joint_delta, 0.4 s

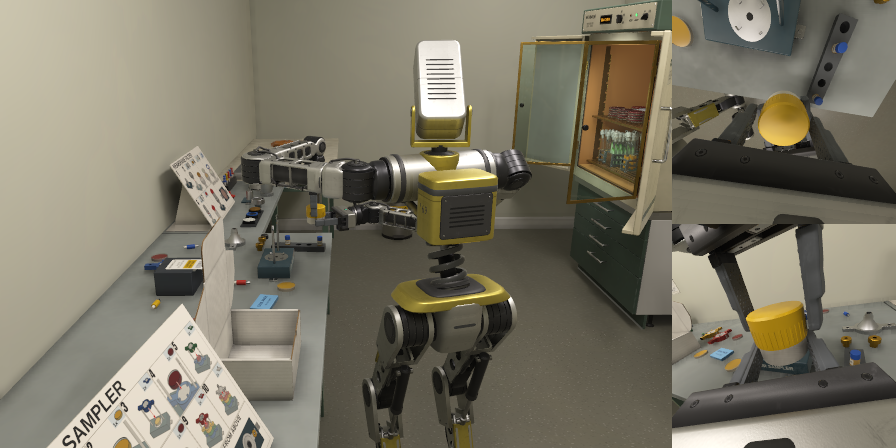R joints 41 -7 -51 60 -66 48 -86, 440 241 137, -8 100 0, 100 8 0, 57. L joints 94 54 -89 104 93 -93 -59, 440 241 174, 0 0 -100, 94 -34 0, 73. Torso joints 399. Base. Camera -1305 648 687, 92 -25 -30, -27 -96 -1

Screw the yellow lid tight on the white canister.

R500500500501500500500490 L504499495499502503999500 B500500500
